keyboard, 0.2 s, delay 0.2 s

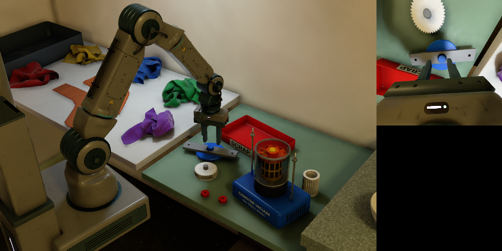R 33 946 1390, 0 100 1, -92 0 38, 39. Base. Camera 1792, -3 54 84, 100 5 0

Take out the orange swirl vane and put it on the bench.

> d25 r32 s27 z5
